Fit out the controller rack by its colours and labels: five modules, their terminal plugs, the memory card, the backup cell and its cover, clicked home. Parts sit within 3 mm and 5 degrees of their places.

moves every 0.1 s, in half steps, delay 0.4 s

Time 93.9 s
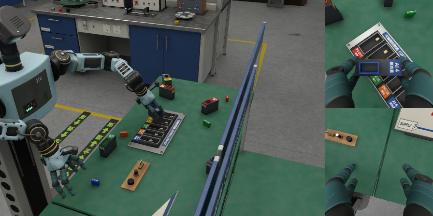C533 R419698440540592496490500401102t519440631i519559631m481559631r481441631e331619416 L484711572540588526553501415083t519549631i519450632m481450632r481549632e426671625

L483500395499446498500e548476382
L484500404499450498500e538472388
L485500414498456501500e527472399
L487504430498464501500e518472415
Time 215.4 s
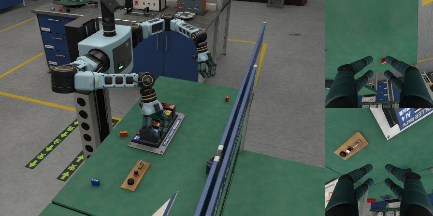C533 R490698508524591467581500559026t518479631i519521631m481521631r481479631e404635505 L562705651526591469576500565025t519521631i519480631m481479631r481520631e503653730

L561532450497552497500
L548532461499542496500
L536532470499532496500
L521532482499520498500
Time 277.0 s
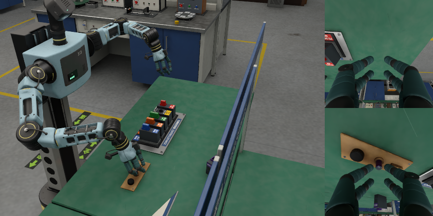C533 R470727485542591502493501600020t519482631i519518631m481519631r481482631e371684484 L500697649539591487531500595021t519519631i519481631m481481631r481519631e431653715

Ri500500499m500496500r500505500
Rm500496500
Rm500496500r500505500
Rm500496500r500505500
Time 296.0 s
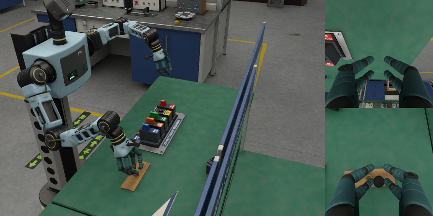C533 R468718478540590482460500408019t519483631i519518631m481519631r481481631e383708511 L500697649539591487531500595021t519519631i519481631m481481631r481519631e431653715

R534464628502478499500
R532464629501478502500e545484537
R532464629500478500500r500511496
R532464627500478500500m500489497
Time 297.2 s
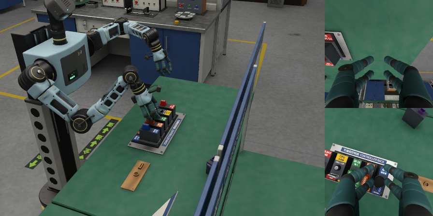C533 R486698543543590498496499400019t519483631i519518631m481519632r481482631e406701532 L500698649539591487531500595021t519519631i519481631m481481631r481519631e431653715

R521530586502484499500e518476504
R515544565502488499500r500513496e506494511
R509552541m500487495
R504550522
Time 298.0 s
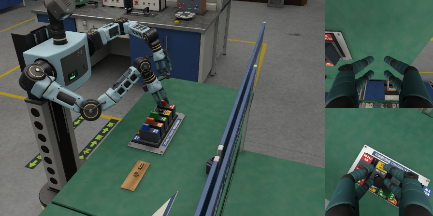C533 R495703577543590506515499401019t519483631i519517631m481518631r481481631e414691540 L500698649539591487531500595021t519519631i519481631m481481631r481519631e431653715

hold
Rr500515495
hold
hold
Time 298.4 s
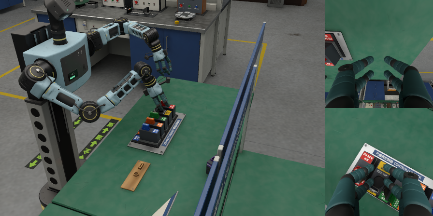C533 R496708578543590507516500401019t519483631i519517631m481518631r481481632e413694540 L500698649539591487531500595021t519519631i519481631m481481631r481519631e431653715

Rm500486495
Rm500485495r500516494
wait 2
R499504498
R499506498r500516494
R499508496
R499508498m500484495
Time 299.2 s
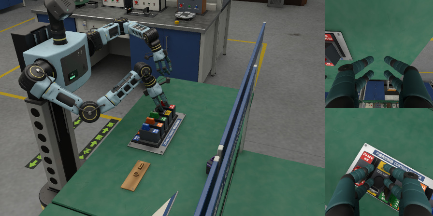C533 R496709578543590507516500401019t519483631i519517631m481518631r481481632e413694540 L500698649539591487531500595021t519519631i519481631m481481631r481519631e431653715

R497506499
R497506499r500516493
R497504499
R497504499
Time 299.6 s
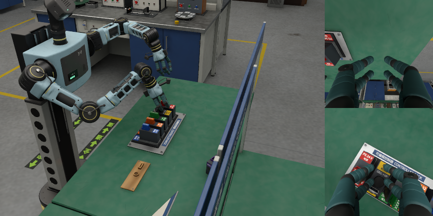C533 R496710577543590507516500401019t519483631i519517631m481519631r481482631e412694540 L500698649539591487531500595021t519519631i519481631m481481631r481519631e431653715

Rm500483494r500517494
hold
R497500499r500517494
hold
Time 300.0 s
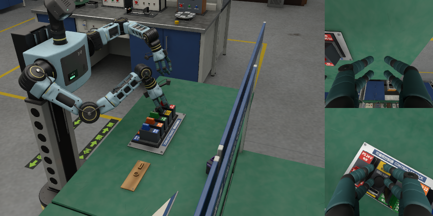C533 R496711577543590507516500401019t519483631i519517631m481519632r481482631e412695540 L500698649539591487531500595021t519519631i519481631m481481631r481519631e431653715

hold
Rt500491500i500509500m500492495r500508495
Rm500494495r500506495
Rm500495496r500505496
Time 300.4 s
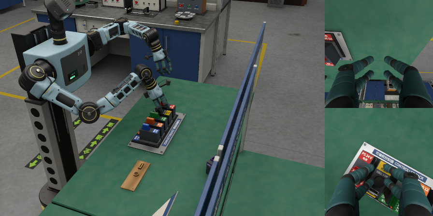C533 R496711577543590507516500401019t519483631i519517631m481518632r481482631e412695540 L500698649539591487531500595021t519519631i519481631m481481631r481519631e431653715

Rm500496497r500504497
Rm500498498r500502498
Rm500499499r500501499
Rm500500499r500499500
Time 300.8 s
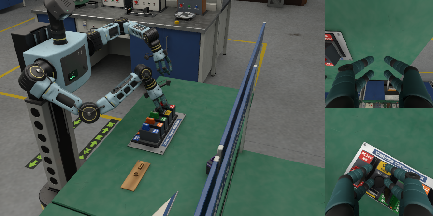C533 R496711577543590507516500401030t519476631i519523631m481519630r481481630e412695540 L500698649539591487531500595021t519519631i519481631m481481631r481519631e431653715

Rm500501500r500499501
Rm500502501r500498501
Rm500504501r500497501
Rm500505502r500496502
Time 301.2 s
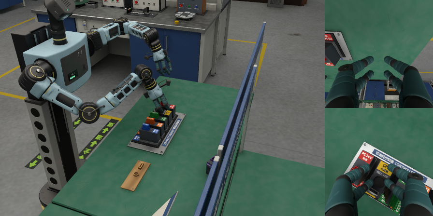C533 R496711577543590507516500401036t519474631i519526631m481520629r481480628e412695540 L500698649539591487531500595021t519519631i519481631m481481631r481519631e431653715

Rm500505502r500496502
Rr500496501
hold
hold
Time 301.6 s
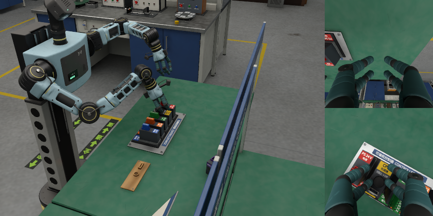C533 R496711577543590507516500401036t519474631i519526631m481521629r481478629e412695540 L500698649539591487531500595021t519519631i519481631m481481631r481519631e431653715

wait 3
R497488499
R497480499
R496474499
R495478498
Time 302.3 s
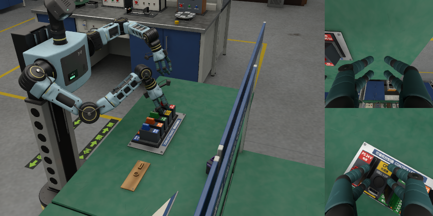C533 R496711577543590507516500401036t519474631i519526631m481526631r481473631e412695540 L500698649539591487531500595021t519519631i519481631m481481631r481519631e431653715

R495486498
hold
R497496499
Rt500505500i500495500m500495500r500505500
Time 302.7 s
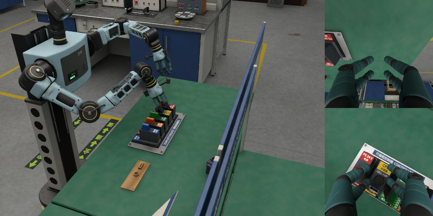C533 R496708577543590507516500401036t519474631i519526631m481526631r481473631e413694540 L500698649539591487531500595021t519519631i519481631m481481631r481519631e431653715

hold
Rt500505500i500495500m500495500
Rt500505500i500495500m500495500r500505500
Rt500505500i500495500m500495500r500504500
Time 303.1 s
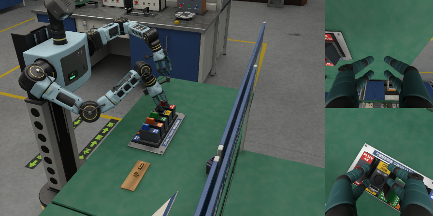C533 R496707577543590507516500401036t519474631i519526631m481526631r481473631e413693540 L500698649539591487531500595021t519519631i519481631m481481631r481519631e431653715

Rt500505500i500495500m500495500r500504500
Rt500505500i500495500m500495500r500504500
Rt500505500i500495500m500495500r500504500
Rt500505500i500495500m500495500r500504500
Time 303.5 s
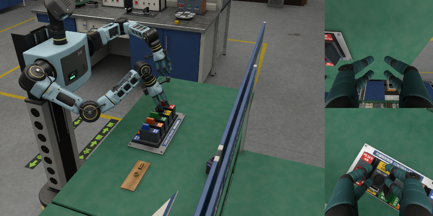C533 R496707577543590507516500401024t519480631i519520631m481520631r481479631e413693540 L500698649539591487531500595021t519519631i519481631m481481631r481519631e431653715

Rt500505500i500495500m500495500r500504500
Rt500505500i500495500m500495500r500504500
Rt500505500i500495500m500495500r500504500
Rt500505500i500495500m500495500r500504500
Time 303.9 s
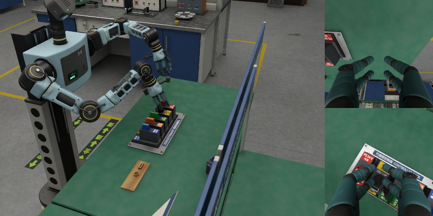C533 R496707577543590507516500401012t519487631i519515631m481514631r481483631e413693540 L500698649539591487531500595021t519519631i519481631m481481631r481519631e431653715

Rt500504500i500495500m500495500r500504500
R497500499i500495500m500496500r500504500
R497502499t500504498i500494498m500495498r500504499
R497506499t500505498i500493497m500495498r500505499
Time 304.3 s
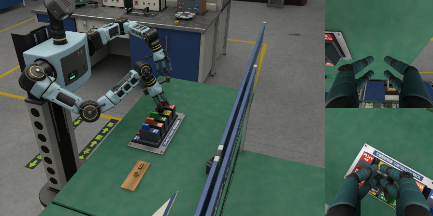C533 R496707577543590507516500401001t519492631i519509631m481509631r481488631e413693540 L500698649539591487531500595021t519519631i519481631m481481631r481519631e431653715

R497512499m500495498r500504498
R497514499
R497516499
R497518499i500494497m500496498
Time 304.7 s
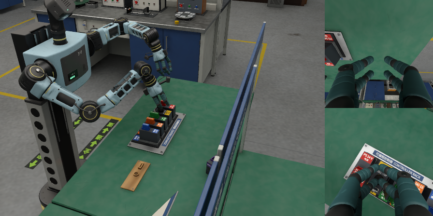C533 R496707577543590507516500401000t519494631i519507632m481505631r481491631e413693540 L500698649539591487531500595021t519519631i519481631m481481631r481519631e431653715

R497522499t500504498
R497526499
hold
Rt500503498i500495497
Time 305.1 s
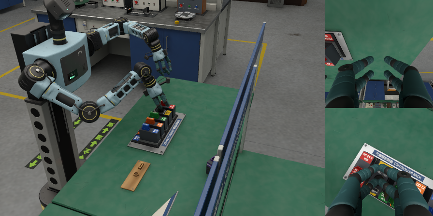C533 R496709577543590507516499401000t519495631i519507632m481504630r481491630e412694540 L500697649539591487531500595021t519519631i519481631m481481631r481519631e431653715

R497516499
R497510499
R497504499i500495498
R497500499
Rt500502499
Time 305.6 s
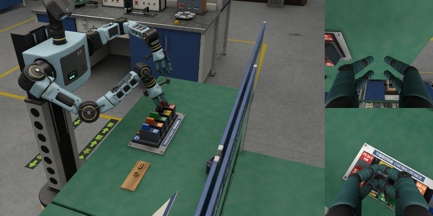C533 R496709577544590507516499401000t519495631i519507631m481505630r481492630e412694540 L500697649539591487531500595021t519519631i519481631m481481631r481519631e431653715

hold
hold
hold
Ri500496498
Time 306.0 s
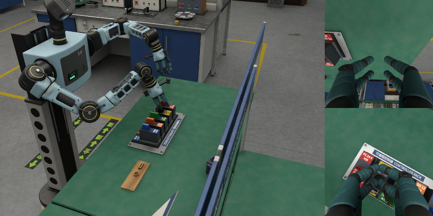C533 R496709577543590507516500401000t519495631i519507631m481504630r481491630e413694540 L500698649539591487531500595021t519519631i519481631m481481631r481519631e431653715

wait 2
R497496499
R497492497r500503499
R500484483t500502499
R504478464
R510480445
R513488431
R515504431e499494462
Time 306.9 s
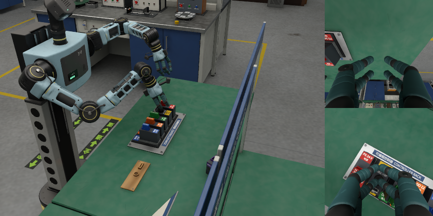C533 R496708577543590507516500401000t519494631i519507631m481504630r481491630e413694540 L500698649539591487531500595021t519519631i519481631m481481631r481519631e431653715

R511518438
R507526455
R503530473
R500526487t500502499
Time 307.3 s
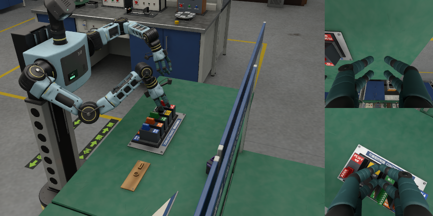C533 R498706568543590507516500401000t519494631i519507631m481504630r481491630e413693537 L500697649539591487531500595021t519519631i519481631m481481631r481519631e431653715

R498520494
R499514496
R497512499i500497498
R497512499m500497499
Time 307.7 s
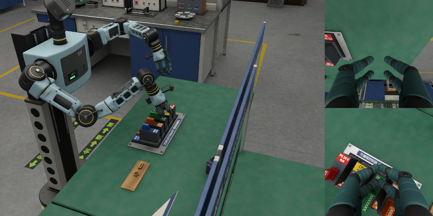C533 R500710561543590507516500401000t519494631i519507631m481504630r481491630e412694532 L500697649539591487531500595021t519519631i519481631m481481631r481519631e431653715

R497518499
R497522499
R497524499
R497526499m500497499
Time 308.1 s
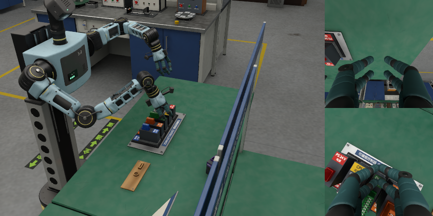C533 R500712560543590507516500401000t519494630i519507631m481504630r481491630e411695532 L500697649539591487531500595021t519519631i519481631m481481631r481519631e431653715

R497524499
R497518497
R497510497
R497504497
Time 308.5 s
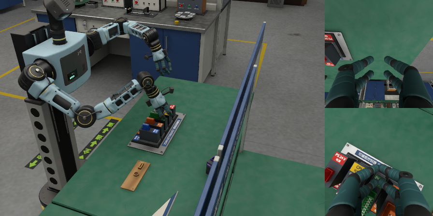C533 R500712560544590507516499401000t519494630i519507630m481504630r481492630e411695532 L500697649539591487531500595021t519519631i519481631m481481631r481519631e431653715

R495502498
R496500499
hold
R496502499r500503499
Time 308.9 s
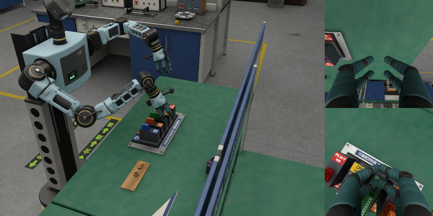C533 R500712560543590507516500401000t519494630i519507630m481505630r481491630e411695532 L500698649539591487531500595021t519519631i519481631m481481631r481519631e431653715

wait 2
R495476498
R495448498t500501499m500498499r500502499
R489416498t500494500i500504500m500505500r500496500
R480400497t500480502i500518502m500519502r500484502
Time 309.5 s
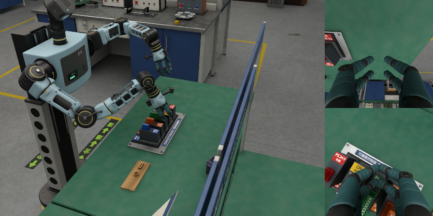C533 R500712560543590507516500401000t519494630i519507630m481504630r481491630e411695532 L500697649539591487531500595021t519519631i519481631m481481631r481519631e431653715

R475396496t500472501i500527501m500528501r500476501
R475402496t500477500i500524500m500525500
R477414496m500515499
R480428497i500506499
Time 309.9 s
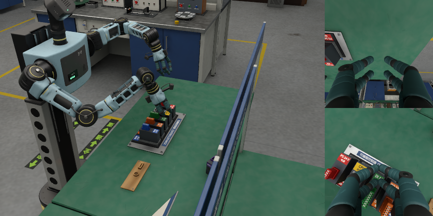C533 R499705560543590507516500401000t519493630i519508630m481505630r481491630e412692532 L500697649539591487531500595021t519519631i519481631m481481631r481519631e431653715

R484446497t500499500e513470495
R487460498t500501500
R490476497i500499500
R495488498
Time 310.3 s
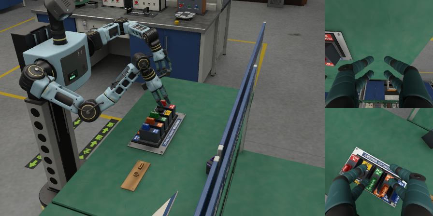C533 R495688560543590507516500401050t519466631i519533631m481531631r481469631e416686532 L500697649539591487531500595021t519519631i519481631m481481631r481519631e431653715

R497494499
R497496499t500501500i500499500
hold
hold
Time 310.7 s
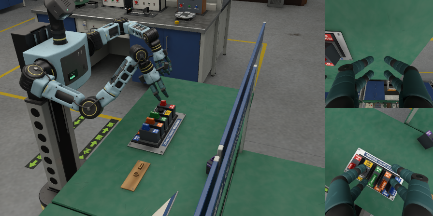C533 R493681559543590507516500401053t519466631i519535631m481533631r481467631e418682531 L500697649539591487531500595021t519519631i519481631m481481631r481519631e431653715

hold
hold
hold
hold
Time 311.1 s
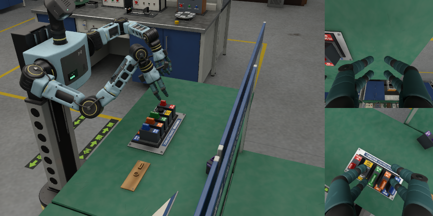C533 R493680559543590507516500401051t519467631i519534631m481533631r481467631e418682531 L500698649539591487531500595021t519519631i519481631m481481631r481519631e431653715

hold
hold
hold
hold
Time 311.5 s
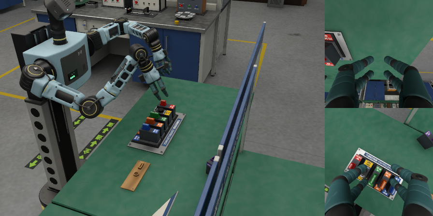C533 R493680559543590507516500401051t519467631i519534631m481533631r481467631e418682531 L500697649539591487531500595021t519519631i519481631m481481631r481519631e431653715

hold
hold
hold
hold
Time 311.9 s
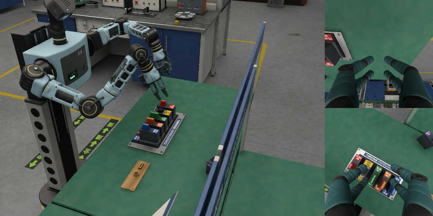C533 R493680559543590507516500401051t519467631i519534631m481533631r481467631e418682531 L500698649539591487531500595021t519519631i519481631m481481631r481519631e431653715

done
